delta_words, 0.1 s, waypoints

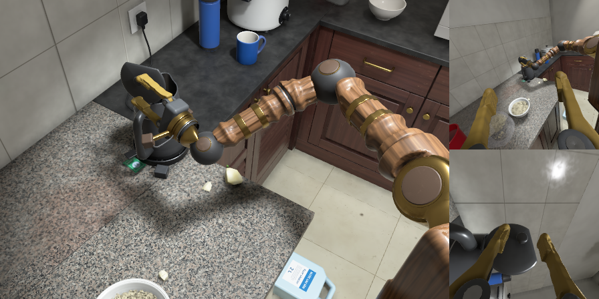R -175 627 756, -73 -19 66, 29 -96 5, 50. L 28 451 20, -19 7 98, 98 -2 19, 100. Camera 921, 2 73 68, 100 -2 0

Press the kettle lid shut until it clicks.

R left 12 up 4 away 24 L left 1 tipaway 0
